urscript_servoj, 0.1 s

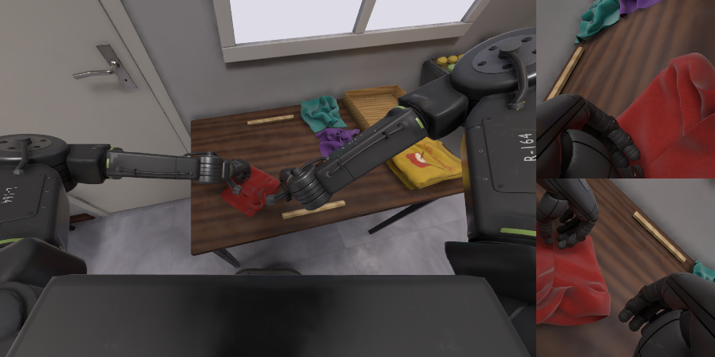R joints 106 23 -131 136 37 -70 121, 382 -53 853, -2 -1 -100, 99 16 -2, 46, tips 13 10 105, 17 69 105, 3 69 105, -10 69 102, -23 71 92. L joints 79 45 -112 118 30 -47 68, 459 87 791, 1 -1 -100, -85 53 -2, 4, tips 13 -32 103, 18 -49 105, 3 -50 105, -10 -51 102, -23 -52 92. Torso joints 682. Base. Head 0 58. Camera 123 0 1338, 53 0 -85, 0 -100 0
servoj([1.8441, 0.4046, -2.2833, 2.3754, 0.6471, -1.2197, 2.1049]) # right
rq_move(108) # right
set_thumb([0.013, 0.010, 0.105]) # right
set_index([0.017, 0.069, 0.105]) # right
set_middle([0.003, 0.069, 0.105]) # right
set_ring([-0.010, 0.069, 0.102]) # right
set_little([-0.023, 0.071, 0.092]) # right
servoj([1.3784, 0.7781, -1.9562, 2.0525, 0.5192, -0.8162, 1.1865]) # left
rq_move(241) # left
set_thumb([0.013, -0.032, 0.103]) # left
set_index([0.018, -0.049, 0.105]) # left
set_middle([0.003, -0.050, 0.105]) # left
set_ring([-0.010, -0.051, 0.102]) # left
set_little([-0.023, -0.052, 0.092]) # left
set_torso([0.682])
set_base([0.000, 0.000, 0.0000])
set_head([0.0017, 1.0109])

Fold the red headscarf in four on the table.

servoj([1.8529, 0.4316, -2.2986, 2.4053, 0.6063, -1.2352, 2.1066]) # right
rq_move(107) # right
set_thumb([0.013, 0.009, 0.105]) # right
set_ring([-0.011, 0.068, 0.102]) # right
servoj([1.3467, 0.7713, -1.9558, 2.0292, 0.4860, -0.8027, 1.1956]) # left
rq_move(227) # left
set_thumb([0.013, -0.028, 0.104]) # left
set_index([0.018, -0.051, 0.105]) # left
set_base([0.000, 0.000, -0.0006])
set_head([0.0030, 1.0097])
